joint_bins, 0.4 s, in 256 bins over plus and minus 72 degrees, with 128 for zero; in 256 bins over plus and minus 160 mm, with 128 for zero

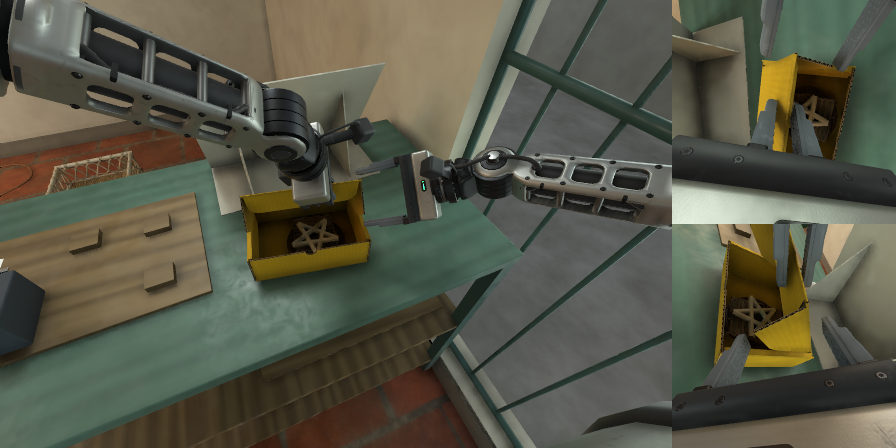R joints 60 63 -83 100 -42 25 57, 491 -154 955, 39 81 -44, 74 1 67, 85. L joints 112 2 -126 92 81 -35 0, 500 -83 983, 42 -32 -85, -88 8 -47, 18. Torso joints 458. Base. Head -12 49. Camera 116 -16 1329, 65 -14 -75, -21 -98 0

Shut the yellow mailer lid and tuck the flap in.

152 132 109 136 103 128 168 99 123 128 128 140 86 119 162 40 128 128 128 128 128 128
